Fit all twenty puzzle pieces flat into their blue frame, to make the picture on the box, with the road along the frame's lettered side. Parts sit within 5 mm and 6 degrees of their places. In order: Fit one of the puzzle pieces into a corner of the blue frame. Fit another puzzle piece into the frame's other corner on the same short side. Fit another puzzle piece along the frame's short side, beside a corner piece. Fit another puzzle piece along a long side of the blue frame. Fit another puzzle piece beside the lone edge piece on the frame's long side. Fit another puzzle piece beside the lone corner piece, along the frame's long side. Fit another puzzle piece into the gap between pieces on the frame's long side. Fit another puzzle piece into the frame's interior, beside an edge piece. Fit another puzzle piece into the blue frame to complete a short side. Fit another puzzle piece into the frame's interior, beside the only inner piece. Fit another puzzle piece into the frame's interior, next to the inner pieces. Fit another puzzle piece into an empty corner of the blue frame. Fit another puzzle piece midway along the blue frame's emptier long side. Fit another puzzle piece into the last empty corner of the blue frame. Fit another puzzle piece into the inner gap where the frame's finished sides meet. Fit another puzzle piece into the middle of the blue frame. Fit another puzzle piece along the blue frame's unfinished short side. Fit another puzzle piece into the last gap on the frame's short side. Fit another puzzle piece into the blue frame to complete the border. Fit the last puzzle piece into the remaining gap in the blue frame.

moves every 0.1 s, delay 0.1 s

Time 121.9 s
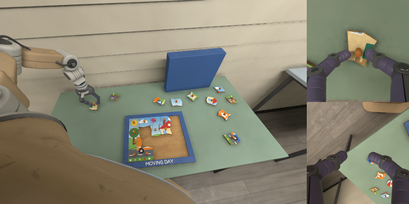C552 R602574257500600500415500552034t500475646i500525646e618491206 L407648365500600499402500480021t500519646i500482647e395543324 E531552

Lt500495500i500505500
Lt500495500i500505500
Lt500495500i500505500
Lt500497500i500505500
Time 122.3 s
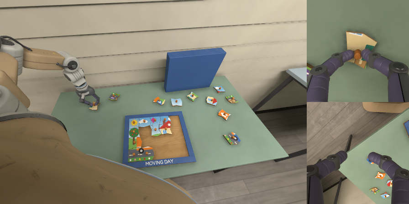C552 R602574257500600500415500552034t500475646i500525646e618491206 L407649365500600500402500480010t500513646i500487647e395543325 E531552

Lt500497499i500505498
Lt500496498i500506497
Lt500494498i500508497
Lt500494498
hold
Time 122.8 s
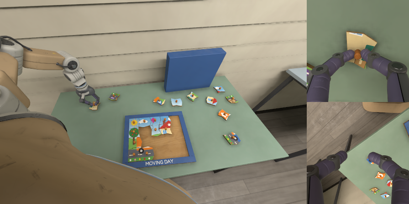C552 R602574257500600500415500552034t500475646i500525646e618491206 L407649365500600500402500480007t500512646i500488647e395543324 E531552

hold
L500493499
L502486499500501501500
L508479495500506501500
L517475491500512500500
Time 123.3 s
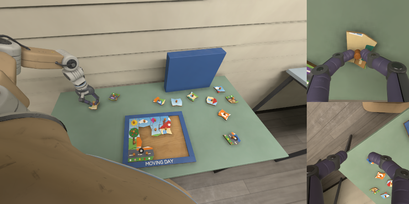C552 R602574257500600500415500552034t500475646i500525646e618491206 L407647365500600500402500480007t500512646i500488647e395542324 E531552

L532477482500524500500
L546482476500534500500
L554490472500540500500
L557495471499543500500
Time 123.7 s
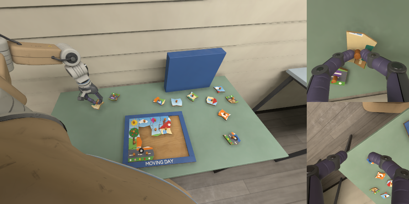C552 R602574257500600500415500552034t500475646i500525646e618491206 L419638359500600501401500512007t500512646i500488647e392539322 E531552

L557499470499543500500
L559499469499544500500e533499524
L559499468499544500500e541499526
L559498469499544500500e545500525
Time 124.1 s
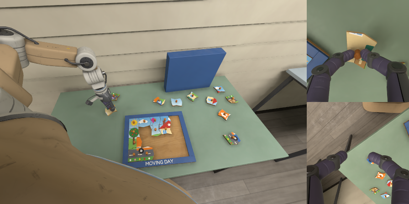C552 R602574257500600500415500552034t500475646i500525646e618491206 L442638347499600501425499567007t500512646i500488647e401539329 E531552

L558499469499544500500e550503523
L558499469499543499500e557502520
L558499469499544499500e562502516
L558498470500544499500e564500511
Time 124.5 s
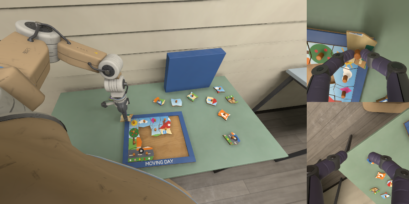C552 R602575257500600500415500552034t500475646i500525646e618491206 L466638335499600500479500598007t500512646i500488647e422540339 E531552

L557499470500543500500
L558499470500543500500
L556499470499542500500
L557498469499543499500
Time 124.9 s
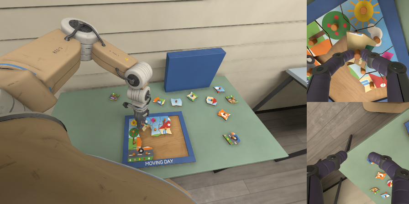C552 R602574257500600500415500552034t500475646i500525646e617491206 L490638323499600500540500592007t500512646i500488647e449540341 E531552

L556498470500543499500
L552499473500540499500
L540503479500531499500
L524506487500519499500
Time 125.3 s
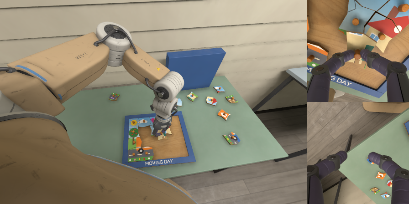C552 R602574257500600500415500552034t500475646i500525646e617491206 L513638311499600500585501553007t500512646i500488647e474541334 E531552

L510504494500509499500
L502501498
hold
hold
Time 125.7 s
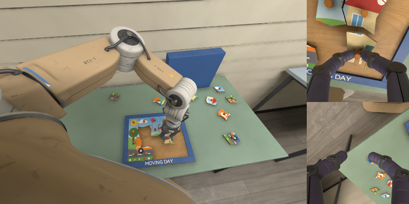C552 R601574257500600500415500552034t500475646i500525646e617491206 L519640308499600500593501537007t500512646i500488647e480542330 E531552

hold
hold
L497499500
L496499501
hold
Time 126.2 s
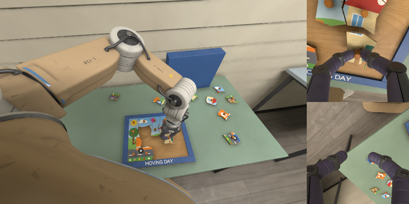C552 R602574257500600500415500552034t500475646i500525646e617491206 L519640308500600500593500537007t500512646i500488647e480542330 E531552

hold
hold
L499500499
L499502500
L499504500
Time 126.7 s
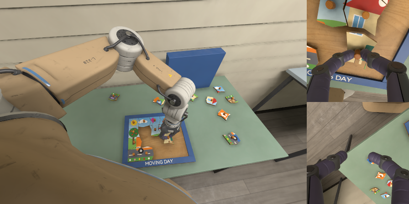C552 R602574257500600500415500552034t500475646i500525646e617491206 L519640308500600500593500537007t500512646i500488647e479542331 E531552

L499504501
L499505501500499500500
L499505500
L499505500
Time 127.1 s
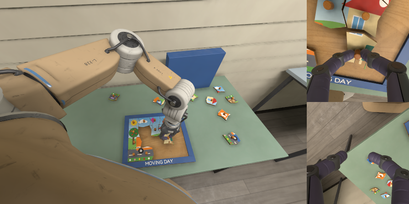C552 R602574257500600500415500552034t500475646i500525646e617491206 L519642309499600500593501537007t500512646i500488647e480544330 E531552

L499505499
L499504499
L499504500e503501498
L499504502
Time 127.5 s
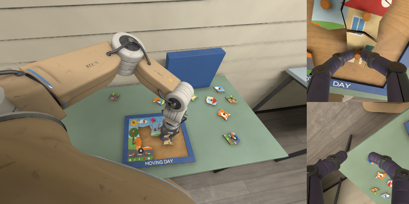C552 R602574257500600500415500552034t500475646i500525646e617491206 L519645309499600500593501538007t500512646i500488647e480546330 E531552

L499503501
L499502500
hold
hold
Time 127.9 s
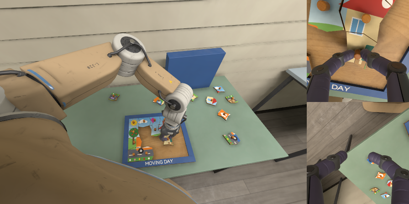C552 R602574257500600500415500552034t500475646i500525646e617491206 L519647309499600500593501538007t500512646i500488647e480546330 E531552

Lt500496498
Lt500498499i500503499
Lt500501500i500499500
Lt500503500i500497500
Lt500505500i500495500
Lt500514499i500486499
Lt500511500i500489500
Li500493500
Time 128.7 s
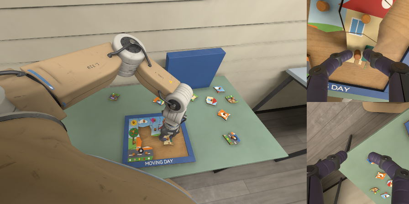C552 R602574257500600500415500552034t500475646i500525646e617491206 L519647309499600500593501538020t500519646i500482647e480546330 E531552

Li500498500
hold
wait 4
L499497499
L499492499
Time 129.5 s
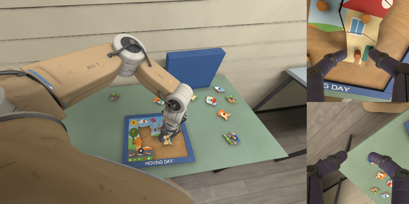C552 R602574257500600500415500552034t500475646i500525646e617491206 L519647309499600500593501538034t500526646i500475647e480546330 E531552

L498486500
L493480504500496499500
L487476510501491499500
L474481522501481499500
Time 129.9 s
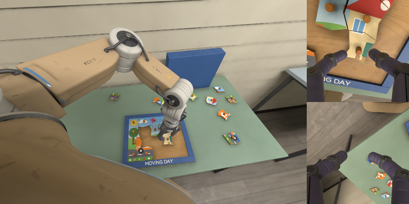C552 R602575257500600500415500552034t500475646i500525646e617491206 L518641310500600500591500541034t500526646i500475647e479543331 E531552

L461491532500472500500
L453498539499466500500
L450499541499464500500
L449499543500462500500e444497511
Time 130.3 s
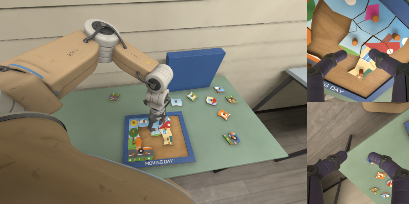C552 R602574257500600500415500552034t500475646i500525646e617491206 L502638324501600500567499574034t500526646i500475647e462540339 E531552

L450499541500463500500
L450499541500464500500
L450499542500463500500
L450499542500463501500
